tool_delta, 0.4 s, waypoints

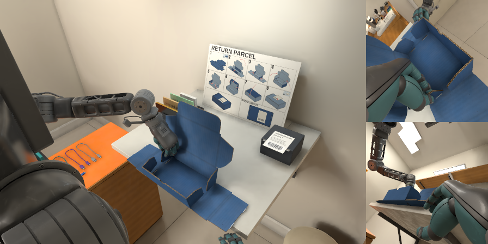R 66 755 404, -34 25 91, -9 -97 23, 41, tips 15 19 124, 21 75 125, 4 75 125, -12 75 122. L -114 655 720, -5 96 29, -72 -24 66, 0, tips 16 -39 123, 21 -52 125, 5 -51 124, -12 -51 121. Base. Camera 1525, -4 58 81, 100 8 0

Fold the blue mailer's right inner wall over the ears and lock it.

R509520519501500500501t500500500i500500500r500500500 L502500504499501500500t502463479i498526485m500507497r500501500 B500500500
